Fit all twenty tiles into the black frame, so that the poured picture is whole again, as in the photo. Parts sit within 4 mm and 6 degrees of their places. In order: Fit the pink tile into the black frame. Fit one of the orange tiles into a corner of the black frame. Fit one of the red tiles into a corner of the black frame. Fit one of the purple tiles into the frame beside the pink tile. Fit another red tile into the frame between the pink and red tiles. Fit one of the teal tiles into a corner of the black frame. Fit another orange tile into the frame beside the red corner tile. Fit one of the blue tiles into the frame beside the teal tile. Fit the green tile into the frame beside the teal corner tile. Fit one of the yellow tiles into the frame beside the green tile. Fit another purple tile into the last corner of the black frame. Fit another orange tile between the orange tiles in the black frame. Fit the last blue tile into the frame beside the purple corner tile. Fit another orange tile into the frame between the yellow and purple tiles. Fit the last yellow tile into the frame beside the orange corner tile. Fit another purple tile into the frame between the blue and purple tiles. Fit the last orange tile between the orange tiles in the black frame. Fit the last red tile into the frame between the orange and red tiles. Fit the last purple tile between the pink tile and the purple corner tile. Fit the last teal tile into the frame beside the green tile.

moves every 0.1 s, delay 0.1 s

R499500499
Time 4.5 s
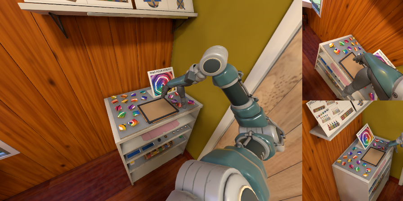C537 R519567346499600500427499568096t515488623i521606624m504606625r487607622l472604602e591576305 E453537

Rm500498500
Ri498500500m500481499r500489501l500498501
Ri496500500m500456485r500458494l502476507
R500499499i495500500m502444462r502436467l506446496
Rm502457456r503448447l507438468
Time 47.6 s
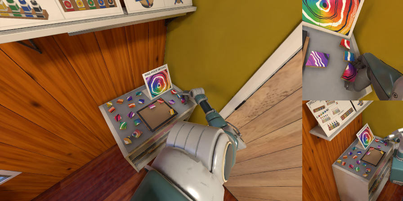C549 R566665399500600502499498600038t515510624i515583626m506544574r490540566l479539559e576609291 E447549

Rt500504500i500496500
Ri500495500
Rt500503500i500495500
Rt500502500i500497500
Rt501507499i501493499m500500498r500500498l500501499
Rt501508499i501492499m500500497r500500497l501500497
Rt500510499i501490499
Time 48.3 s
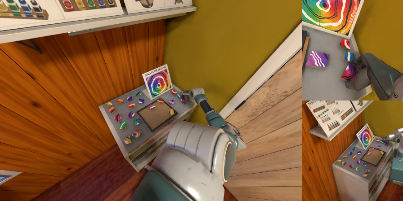C549 R566665399500600502499498600032t515514624i515578626m506544573r490540565l479539559e576609291 E447549

R499496499t500510499m500500497r500500497l501500497
R499490498m500500497r500500497
R498484498500497500500m500500497l500500498
R496482497500490500500m500500497r500500497l500500498
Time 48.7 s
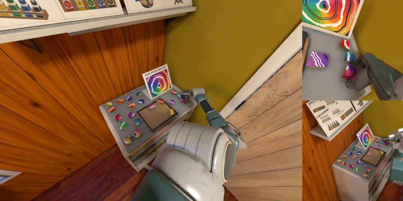C549 R566663399500600502499498600032t515514624i515578626m506544569r490540561l479539555e577608291 E447549

R491482496500482500500
R483482493500476500500m500500497r500501497l500501498
R475486489500472500500
R468490486500469500500m500500497l500501498
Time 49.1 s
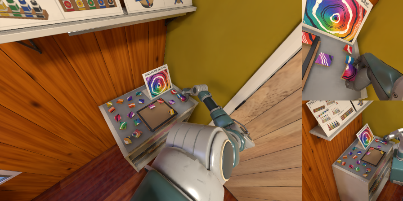C549 R561656397500600502472498596032t515514624i515578626m506544566r491540558l479540553e582602291 E447549

R464495484500469500500m500500497r499501498
R463498484500469500500
R463500484499469501500
R463500485499469501500m500501499r500502499l500501500
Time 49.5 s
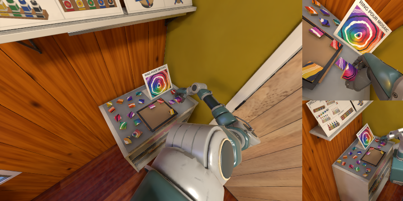C549 R549654392500600502438498578032t515514624i515578626m506544563r490541557l479540551e582600292 E447549

R463500484499469500500
R463499484500469500500
R463500484500469500500
R464500485500469501500
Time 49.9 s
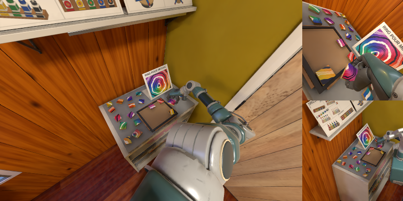C549 R533654384499600502408498539032t515514624i515578626m506545562r490543556l478541551e580599300 E447549

R464500485499469501500
R464499484499469500500
R464500484500469500500
R464501484500469500500
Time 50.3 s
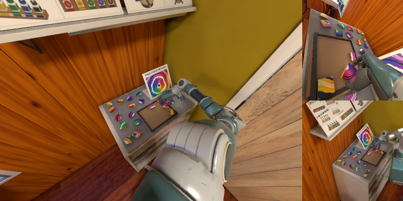C549 R518654378499600501400499495032t515514624i515578626m506545562r490543556l478541551e574598310 E447549

R467504485499470500500
R471506487499472500500
R479508491500477500500
R487508494500482501500
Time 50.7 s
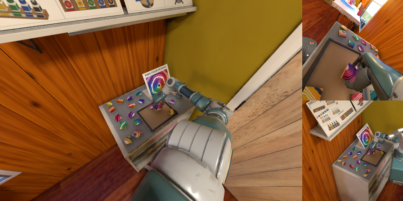C549 R505657373499600500411499455032t515514624i515578626m506545562r490543556l478541551e566597319 E447549

R495506496500488501500
R499503497
hold
R500499499500500500500
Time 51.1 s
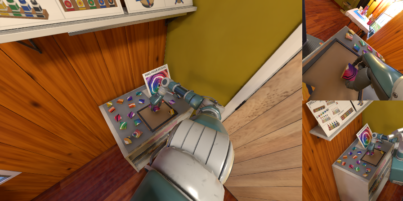C549 R503659372498600500418498443032t515514624i515578626m506545562r490543556l478541551e564597321 E447549

R500499499
hold
hold
hold
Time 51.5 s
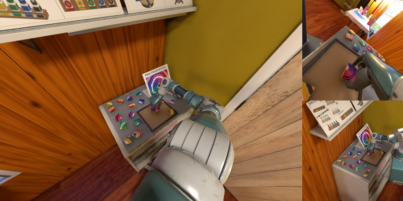C549 R503659372499600499418498443032t515514624i515578626m506545562r490543556l478541551e563598321 E447549

R501499498
hold
hold
R500499498
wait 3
R501500497
R501502497
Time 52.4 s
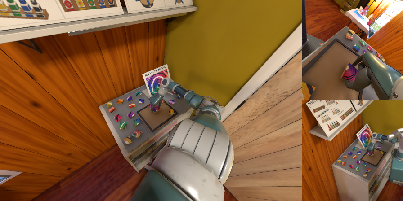C549 R503659372498600499418498443032t515514624i515578626m506545562r490543556l478541551e564598321 E447549

R500504498
R500504499
R500504499
R500504498
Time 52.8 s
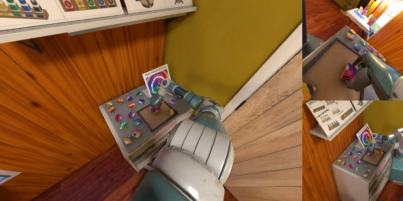C549 R503661372498600499418498443032t515514624i515578626m506545562r490543556l478541551e563598321 E447549

R500504498
R500504498
R500503499
R499502500
